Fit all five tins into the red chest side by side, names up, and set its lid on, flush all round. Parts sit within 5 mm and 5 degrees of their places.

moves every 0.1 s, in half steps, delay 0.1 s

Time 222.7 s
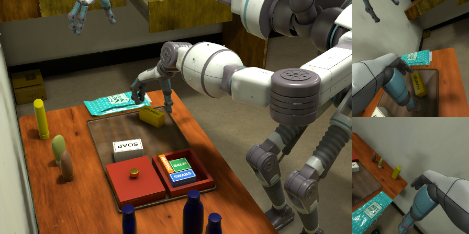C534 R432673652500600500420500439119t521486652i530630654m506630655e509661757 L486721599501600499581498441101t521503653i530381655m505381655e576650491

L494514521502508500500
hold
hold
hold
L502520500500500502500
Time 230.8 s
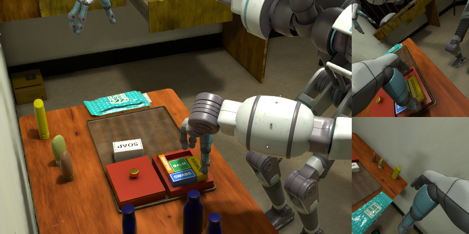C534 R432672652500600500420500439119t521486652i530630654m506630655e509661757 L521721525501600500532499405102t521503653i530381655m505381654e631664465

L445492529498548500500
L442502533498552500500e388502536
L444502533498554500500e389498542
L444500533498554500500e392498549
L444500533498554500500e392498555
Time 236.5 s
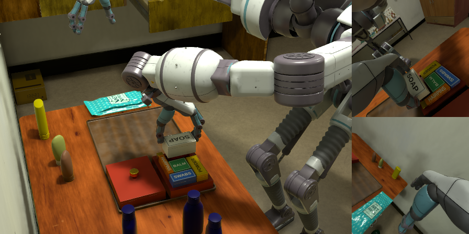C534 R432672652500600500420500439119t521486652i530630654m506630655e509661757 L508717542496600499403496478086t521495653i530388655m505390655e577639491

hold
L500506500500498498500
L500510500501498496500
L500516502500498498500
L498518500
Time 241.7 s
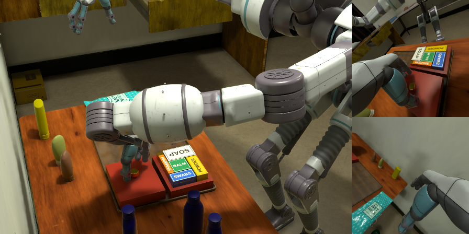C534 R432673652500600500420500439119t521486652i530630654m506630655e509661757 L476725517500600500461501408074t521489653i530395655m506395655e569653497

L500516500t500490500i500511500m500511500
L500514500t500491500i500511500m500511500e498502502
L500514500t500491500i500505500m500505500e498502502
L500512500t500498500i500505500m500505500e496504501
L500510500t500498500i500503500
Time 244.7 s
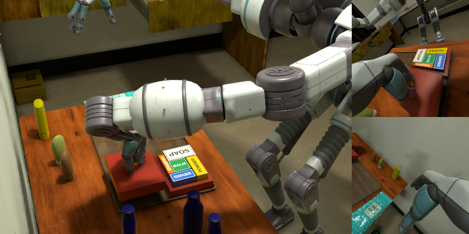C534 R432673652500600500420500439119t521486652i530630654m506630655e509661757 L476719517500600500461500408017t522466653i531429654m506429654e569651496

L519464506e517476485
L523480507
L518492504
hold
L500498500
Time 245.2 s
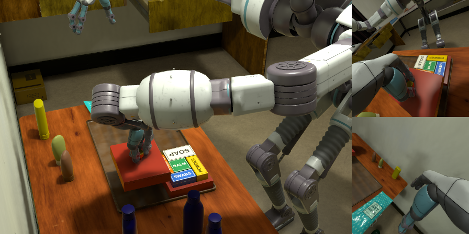C534 R432672652500600500420500439119t521486652i530630654m506630655e509661757 L480713518500600500461500408017t521466653i531429655m506430654e574645493

hold
hold
hold
L523498507
L546498516e544488466
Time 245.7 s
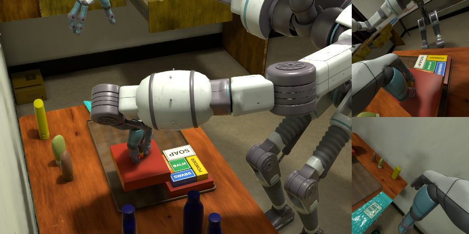C534 R432673652500600500420500439119t521486652i530630654m506630655e509661757 L480713518500600500461501408017t521466653i531429654m506430654e574645493

L565496520500498500500e562480456
L575494524e567482455
L579496525e571486456
L578496527500498500500e565486461
L577498524500498498500e562486466
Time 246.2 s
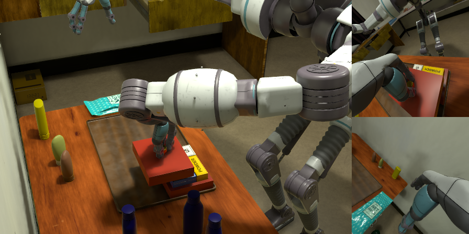C534 R432672652500600500420500439119t521486652i530630654m506630655e509661757 L497713524500600500461500408017t521466653i531429654m506430654e589641482

L569500523e553494472
L546512516e537504481
L519524506e512510492
L504532501e496514499
L500534500e496516499
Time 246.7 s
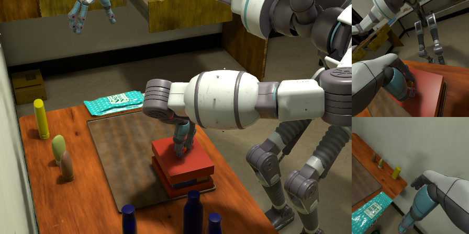C534 R432672652500600500420500439119t521486652i530630654m506630655e509661757 L511717528501600499462500407017t521466653i531429654m506430654e600641476

L498524500
L500516500
L500506500
hold
hold
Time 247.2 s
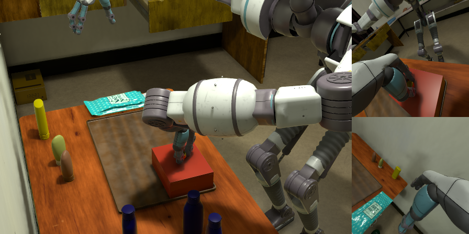C534 R432672652500600500420500439119t521486652i530630654m506630655e509661757 L511722528501600500462500407017t521466653i531429655m506430654e599644476

L500504500t503478494i498514495m501508497
Lt501492498i499505498m500503499
Lt500501500i501500500m500499500
Li501500500
L500502500i500499500m500499500
Lt500500499m500499500
L500500500t500502500i500497500m500497500
L500494500t500506500i500491500m500491500
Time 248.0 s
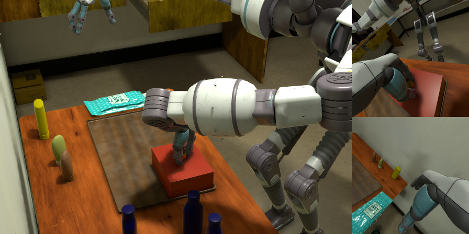C534 R432673652500600500420500439119t521486652i530630654m506630655e509661757 L511722528501600500462500407021t521469653i531427655m506428655e599644476

L500476500t500508500i499484499m500485499
L502456500t500509500i499485500m500485500e506474501
L504438499t500509500i499488500m500487500e508464502
L509426496t500509500i500490500m500489500e516462499
L524428491t500510500i500490500m500490500e532466492
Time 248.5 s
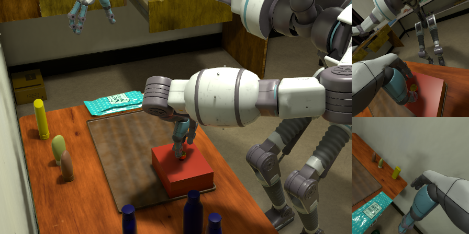C534 R432673652500600500420500439119t521486652i530630654m506630655e509661757 L512711528501600500462500407052t521481653i530408655m505408654e601639476

L537432481t500510500i500489500m500489500e546468487
L552446474t500509500i500491500m500491500e555476483
L555452473t500504500e561478482
L546464477
L532478484t500498500
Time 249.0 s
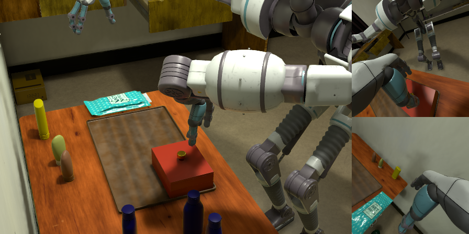C534 R432672652500600500420500439119t521486652i530630654m506630655e509661757 L523695522500600499462500407078t521493653i530395655m505395654e613631473

L514490493
Lt500498500
L500500500
hold
hold
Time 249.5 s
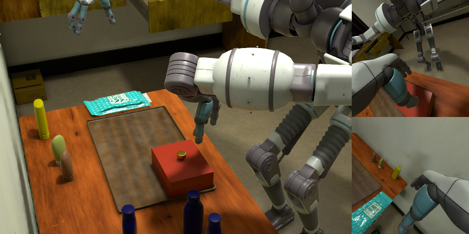C534 R432673652500600500420500439119t521486652i530630654m506630655e509661757 L526693521501600500462500407076t521490653i530394654m505394654e617631471

hold
hold
hold
hold
hold
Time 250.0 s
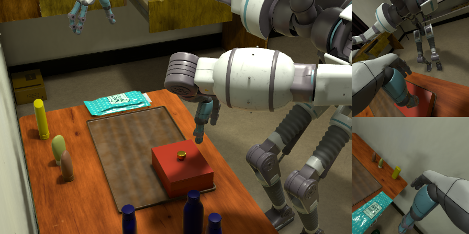C534 R432673652500600500420500439119t521486652i530630654m506630655e509661757 L526693521501600500462500407076t521490653i530394654m505394654e617631471

hold
hold
hold
hold
hold
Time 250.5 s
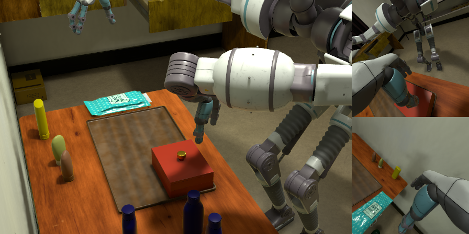C534 R432673652500600500420500439119t521486652i530630654m506630655e509661757 L526693521501600500462500407076t521490653i530394654m505394654e617631471

done
